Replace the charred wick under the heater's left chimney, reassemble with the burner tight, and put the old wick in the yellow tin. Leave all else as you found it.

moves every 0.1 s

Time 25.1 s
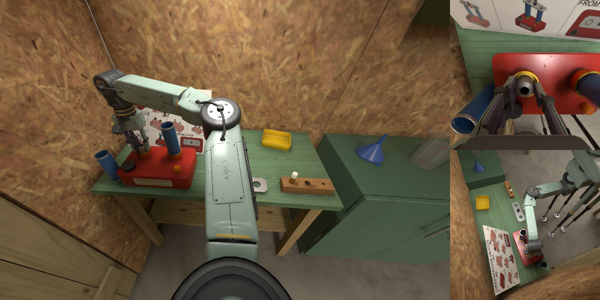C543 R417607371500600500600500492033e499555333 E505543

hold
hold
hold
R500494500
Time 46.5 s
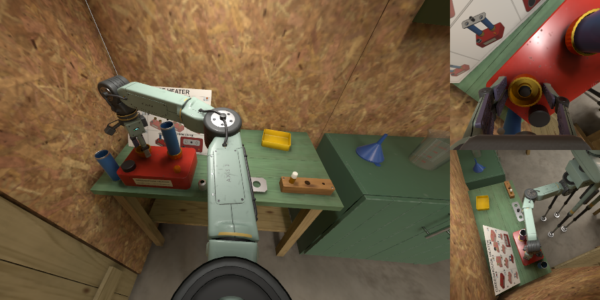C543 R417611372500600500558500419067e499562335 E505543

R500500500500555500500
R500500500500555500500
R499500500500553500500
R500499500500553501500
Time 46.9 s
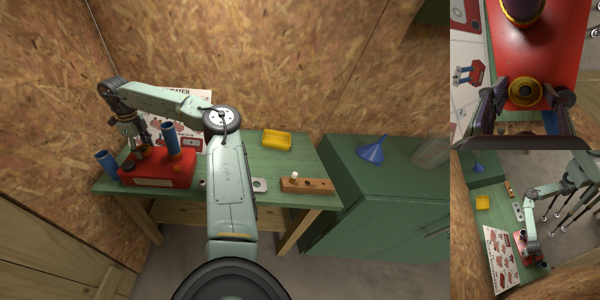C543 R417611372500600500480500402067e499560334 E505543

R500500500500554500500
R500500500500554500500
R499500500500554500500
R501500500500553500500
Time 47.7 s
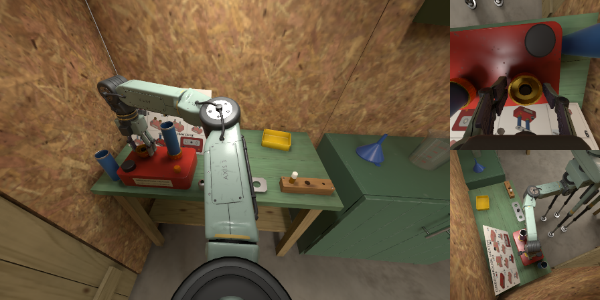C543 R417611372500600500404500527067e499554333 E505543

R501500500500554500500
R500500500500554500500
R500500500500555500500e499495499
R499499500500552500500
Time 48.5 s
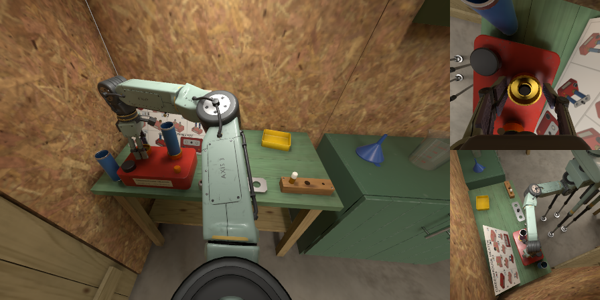C543 R417612372500600500485500599067e498551332 E505543

hold
hold
hold
hold
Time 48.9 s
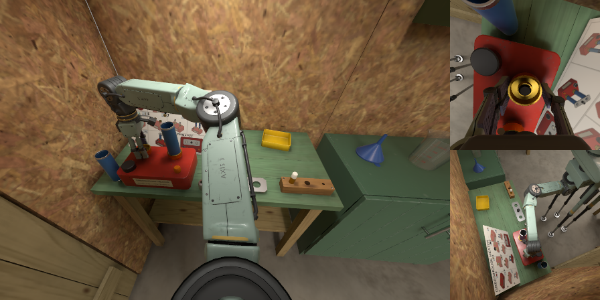C543 R417612372500600500485500599058e498551332 E505543

hold
R500500500500498500500
R500500500500481500500
R500500500500460500500
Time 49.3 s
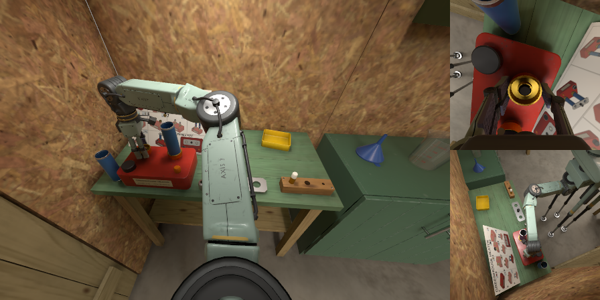C543 R417612372500600500473500596057e498551332 E505543

R500500500500449500500
R500500500500447500500
R500500500500446500500
R500500500500445500500
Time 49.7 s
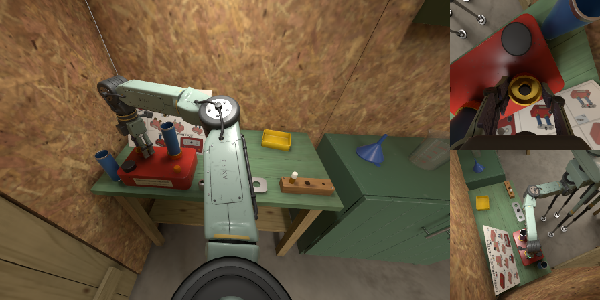C543 R417611372500600500412500548057e499554333 E505543

R501500500500446500500
R501500500500445500500
R501500500500446500500
R501500500500447500500
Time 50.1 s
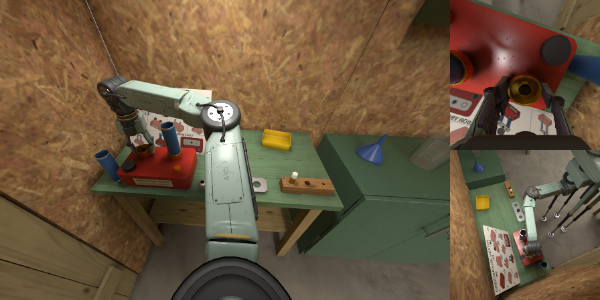C543 R417611372500600500405500468057e499557334 E505543

R501500500500447500500
R501500500500446500500
R501500500500446500500
R501500500500447500500
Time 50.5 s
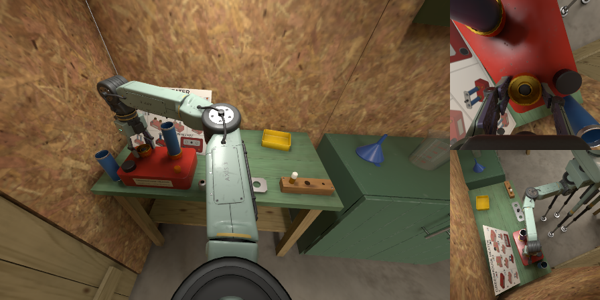C543 R417611372500600500457500410057e499560334 E505543

R501500500500445500500
R501500501500446500500
R501500501500445500500
R501500501500447500500
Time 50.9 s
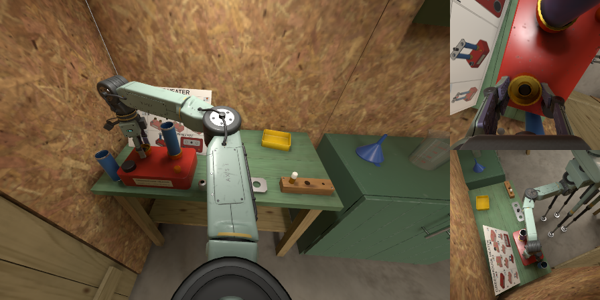C543 R417611372500600500537500407057e499562335 E505543

R501500501500446500500
R501500501500446500500
R501500501500446500500
R501500501500445500500
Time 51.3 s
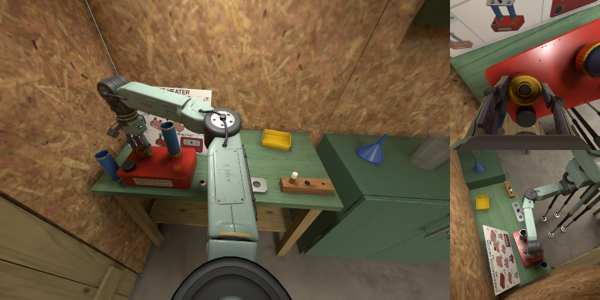C543 R417611372500600500593500463057e499563335 E505543

R501500501500445500500
R501500501500446500500
R501500501500445500500
R501500501500448500500
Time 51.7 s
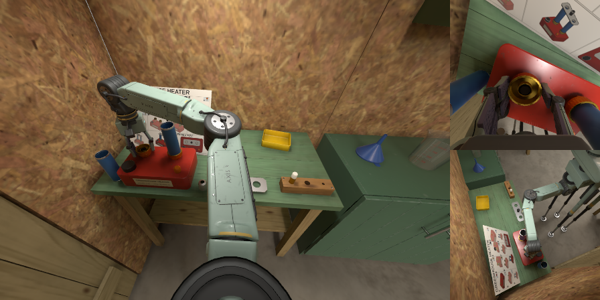C543 R417611372500600500590500544057e499565335 E505543

R500499501500465500500
R500497501500486500500
hold
hold
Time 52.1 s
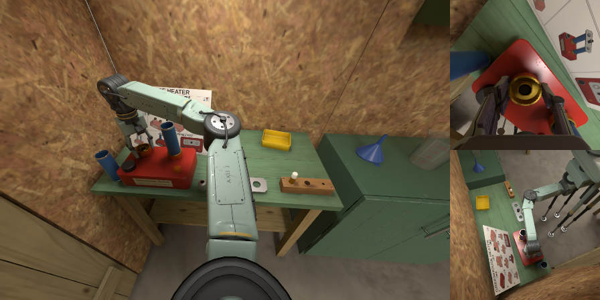C543 R417610372500600499571501570057e499565335 E505543

hold
R500492500
R500484500
R500480500
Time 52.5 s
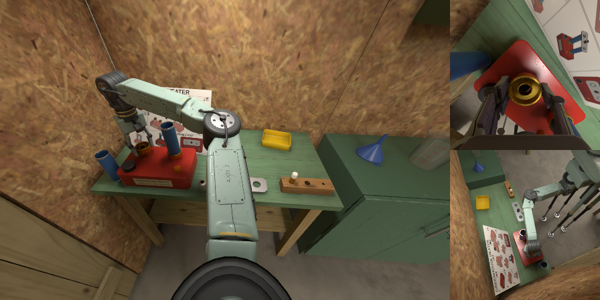C543 R417607372500600500572501570057e498563335 E505543

R500482500
R500489500
hold
hold
hold
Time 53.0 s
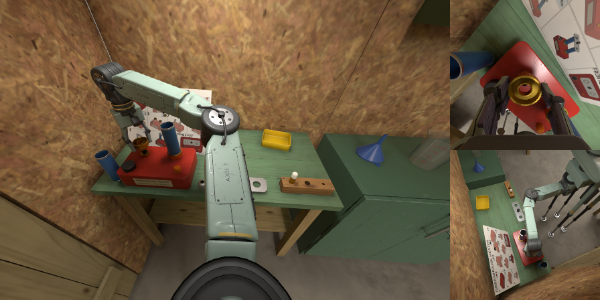C543 R417602372500600500572500570057e497561334 E505543

R509497511500502500500
R520495523500505500500
R530494533500507500500
R534494535501509500500
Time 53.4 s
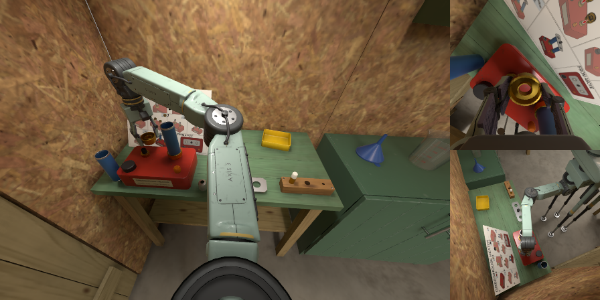C543 R425601380500600499576501565057e500560334 E505543

R538494536501511499500
R541495533500512499500
R544496527500513500500
R548497520501513500500
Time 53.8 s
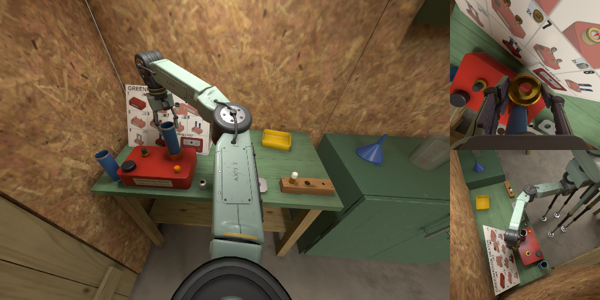C543 R443599395500600499587500550057e506559334 E505543

R551500508501514500500
R550503496500514500500
R547507485499514500500
R544511476499514500500e553498484
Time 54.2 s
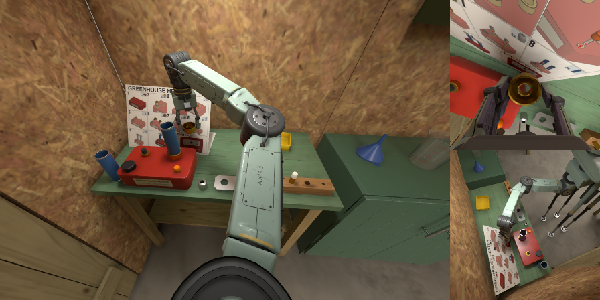C543 R465600394500600501595500531057e526559331 E505543

R540515469499514500500e553498480
R536518465499513500500
R530524465499513500500
R527530466499513500500
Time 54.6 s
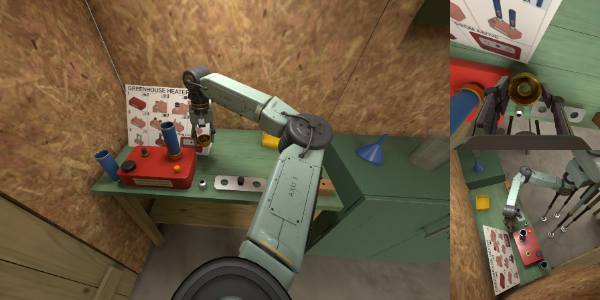C543 R480608380500600501599500511057e549561322 E505543

R522537469499512500500
R517540475499510500500
R510540485499508500500
R505535492499505500500
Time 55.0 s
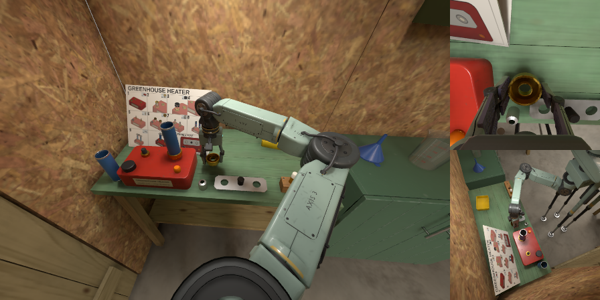C543 R488625369500600500600500495057e560568315 E505543

R502524497
R500514499500501500500
hold
hold
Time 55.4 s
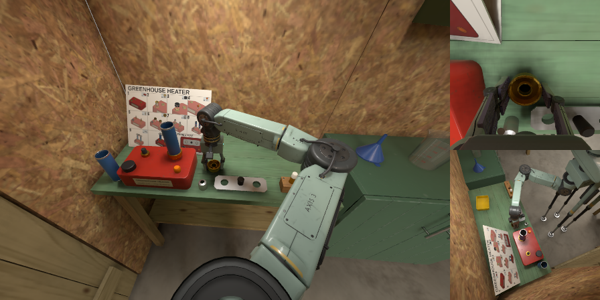C543 R489632369500600500600500492057e561571315 E505543

R500501500
hold
R500501500500500500515
R500501500500500500509
R500501500
hold
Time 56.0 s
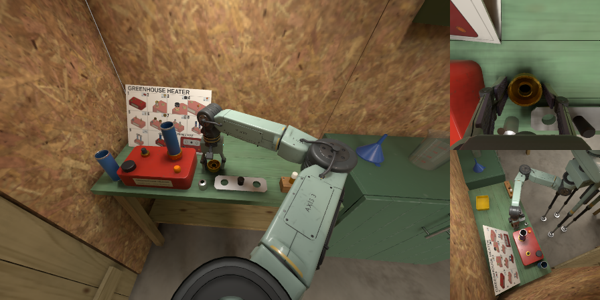C543 R489632369500600500600500492066e561572315 E505543

hold
hold
R500489500
R500478501
R498469503
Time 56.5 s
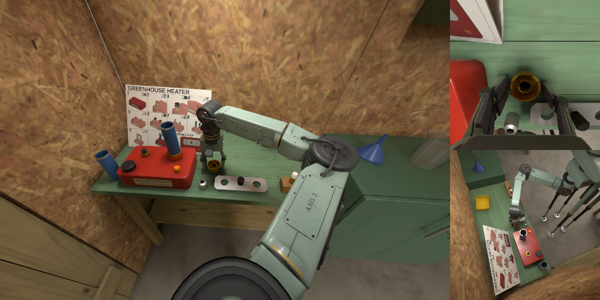C543 R489628369500600500600500492066e561569315 E505543

R495465507
R488463517
R481466527500500500471
R474471534
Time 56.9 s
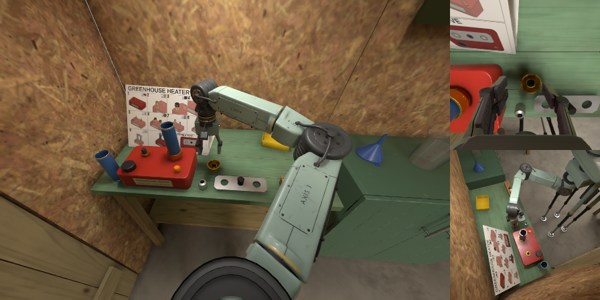C543 R484612376500600500600500492066e553562319 E505543

R471476536
R467481535
R464485533
R459487529
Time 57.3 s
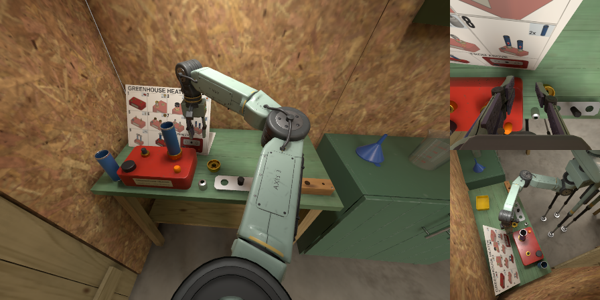C543 R470603391500600499600500492037e533558329 E505543

R454489523
R452492512
R450495502
R451497490
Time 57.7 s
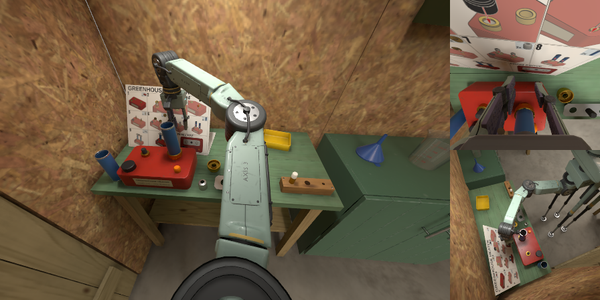C543 R449599397500600499600500492037e511556333 E505543

R452499480
R456501472
R460502468
R464503465
